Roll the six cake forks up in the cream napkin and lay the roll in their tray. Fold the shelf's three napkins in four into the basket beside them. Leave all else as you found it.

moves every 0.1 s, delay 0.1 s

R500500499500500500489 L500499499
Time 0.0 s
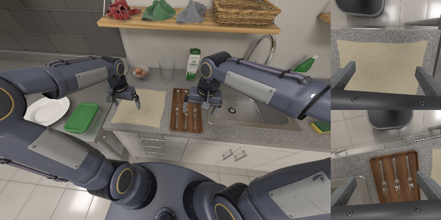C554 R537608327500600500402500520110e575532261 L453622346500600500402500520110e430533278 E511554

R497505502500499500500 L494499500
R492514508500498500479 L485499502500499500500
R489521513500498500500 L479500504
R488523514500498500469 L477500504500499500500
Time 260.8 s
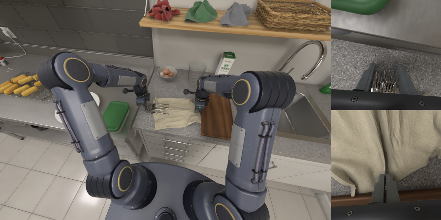C554 R550655362500600500519500598002e556549300 L468655371500600501508499600037e437548316 E511554

hold
hold
hold
hold
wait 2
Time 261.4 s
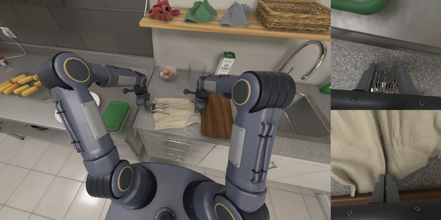C554 R550655362500600500519500598002e556549300 L468655371500600501508499600037e437548316 E511554

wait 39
L500502498499500500510
L500502498499500500509
hold
hold
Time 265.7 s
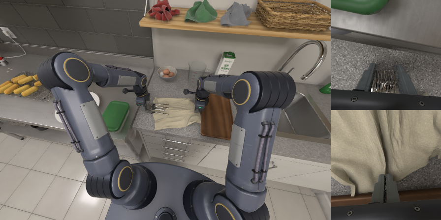C554 R550655362500600500519500598002e556549300 L468655371500600501508499600042e437548316 E511554

L501500499
L501497499
L501493499
L500489499
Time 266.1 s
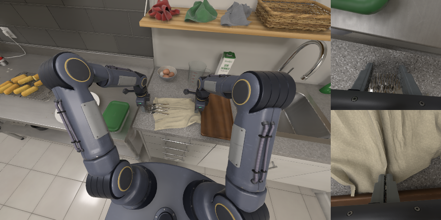C554 R550655362500600500519500598002e556549300 L468656370500600500508500600046e437549316 E511554

L500485499500500500503
L500483499
L501483499
L502485499500501500495
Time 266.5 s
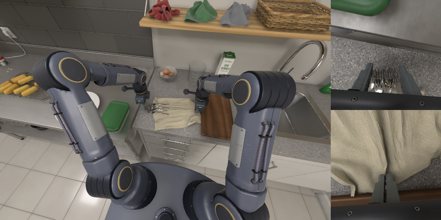C554 R550655362500600500519500598002e556549300 L467650370500600500508500600049e436547313 E511554

L503488499
L505490499500501500493
L508491498500502500493
L511491498500502500493
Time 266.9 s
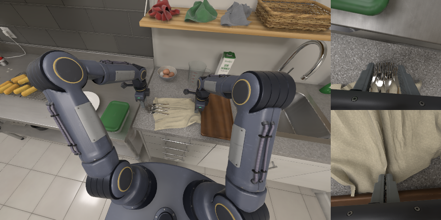C554 R550655362500600500519500598002e556549300 L469645370500600500510500600042e436545311 E511554

L513491498500501500493
L515492498500501500492
L517494498
L519494497500502500495
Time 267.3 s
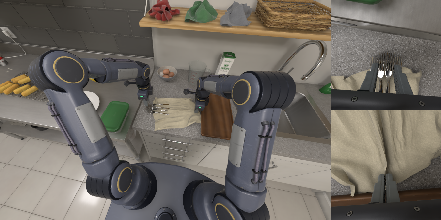C554 R550655362500600500519500598002e556549300 L474642370500600500512500599027e438544311 E511554

L521495497
L516496498
hold
L501499499
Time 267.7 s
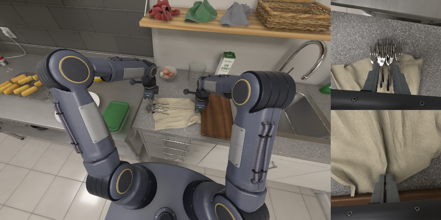C554 R550655362500600500519500598002e556549300 L481640369500600500514500599022e441544312 E511554

hold
L500500498500500500497
L506505491
L516514479
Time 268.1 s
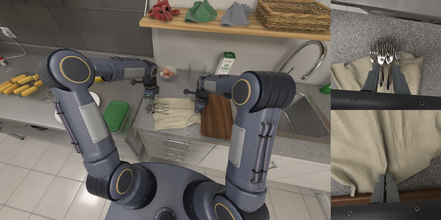C554 R550655362500600500519500598002e556549300 L482640369500600500514500599022e441545312 E511554

L520519474
L517519477
L509517486
L504516494
